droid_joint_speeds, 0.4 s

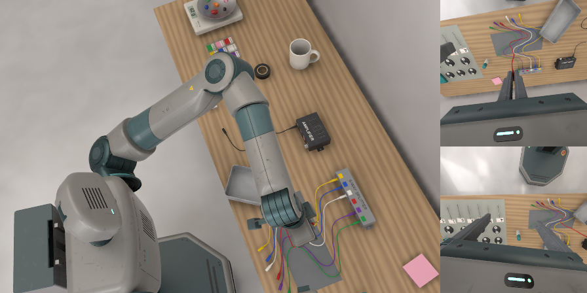R joints 111 55 -86 117 -70 103 -116, 498 -295 295, 0 0 -100, 0 100 0, 128. L joints 124 7 -97 98 -74 86 -82, 555 -61 339, 29 5 -96, -17 99 0, 6. Torso joints 707. Camera 410 -358 1512, -3 44 -90, 98 -18 -12

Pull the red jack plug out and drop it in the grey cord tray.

[0.00, 0.00, 0.00, 0.00, 0.00, 0.00, 0.00, 0.00, 0.32, -0.15, 0.18, -0.11, 0.15, 0.18, 0.07, 1.00, 0.001]
